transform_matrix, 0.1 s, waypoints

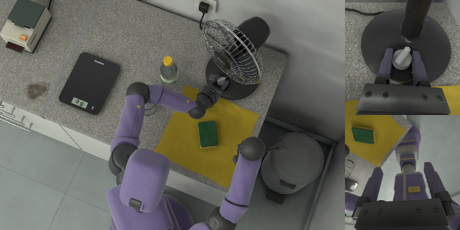R 377 4 1208, 0 0 -100, 0 -100 0, 68. L 475 358 922, 77 50 -40, 54 -84 -1, 30. Camera 104 -212 2708, 8 28 -96, 92 -38 -3
right matrix: 1.000 0.001 -0.001 0.377 0.001 -1.000 0.000 0.004 -0.001 0.000 -1.000 1.208; gripper: 0.068
left matrix: 0.339 0.541 0.769 0.475 0.203 -0.841 0.502 0.358 0.919 -0.014 -0.395 0.922; gripper: 0.030

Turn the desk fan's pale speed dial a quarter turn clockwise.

right matrix: 1.000 0.000 0.000 0.379 0.000 -1.000 0.000 0.004 0.000 0.000 -1.000 1.207
left matrix: 0.381 0.294 0.876 0.474 0.109 -0.956 0.274 0.360 0.918 -0.009 -0.396 0.923; gripper: 0.000
